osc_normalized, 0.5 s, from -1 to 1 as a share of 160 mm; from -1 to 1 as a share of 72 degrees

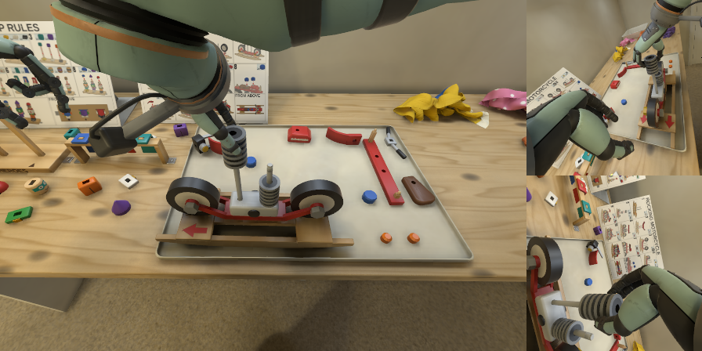R 496 50 242, 7 -37 -93, 94 33 -6, 32, tips 12 14 104, 18 59 106, 3 58 106. L 499 299 285, -25 -24 -94, -71 71 0, 22, tips 13 -15 104, 12 -63 105, 6 -36 62. Base. Head 0 31. Camera 245 2 450, 66 0 -75, 0 -100 0

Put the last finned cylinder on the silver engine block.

[-0.005, 0.009, -0.329, -0.005, -0.005, 0.000, 0.59, 0.002, 0.004, 0.004, 0.002, 0.007, 0.004, 0.000, 0.000, 0.000, 0.001, 0.000, -0.001, 0.000, 0.000, 0.000, 0.44, 0.000, 0.000, 0.000, 0.000, 0.000, 0.000, 0.000, 0.000, 0.000, 0.000, 0.000, 0.000, 0.000, 0.000]
